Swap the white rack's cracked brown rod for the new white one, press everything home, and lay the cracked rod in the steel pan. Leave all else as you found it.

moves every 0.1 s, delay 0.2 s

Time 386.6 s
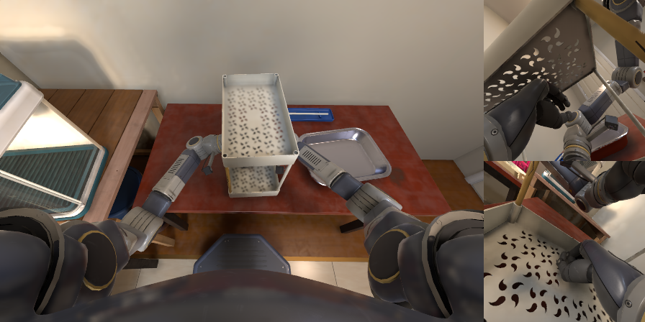C559 R501666346465594501407465510000t536568598i519546560m506540564r490537559l478537555e586612284 L520617337595532499468595497007t515465624i521442625m505443625r488441622l472439609e431624271 E500559

R502524498 L501489492
R502524499 L501489487
R500523492 L498489513m499500500
L497490516
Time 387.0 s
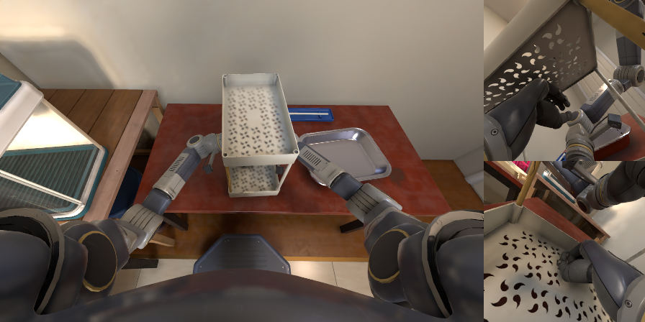C559 R501666346464593501407465510000t535569598i519546560m506540564r490537559l478537555e586612284 L520616338595531500469595498008t515465624i521442625m504442625r488441622l472439609e431624272 E500559

R502523499 L500489489e490500493
R502523499 L500489486
R500523491t498475517 L498489512
R499523491t496475517 L497489516
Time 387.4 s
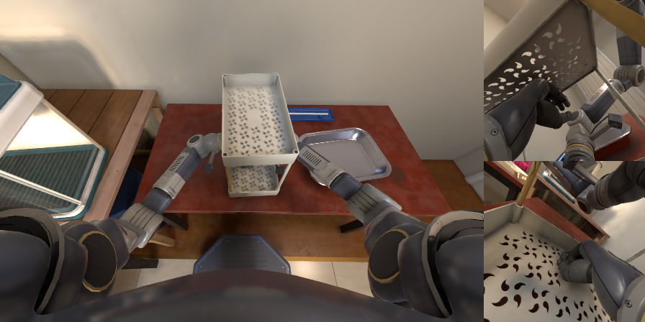C559 R501666346464593501407465510000t535569598i519546560m506540564r490537559l478537555e586612284 L520616338595532500468595498008t515465624i521442625m504442625r488441622l472439609e431623273 E500559

R501523498 L500489489
Rt500475516 L500489486
R500523492e497506493 L498489512e490487522
L498490516
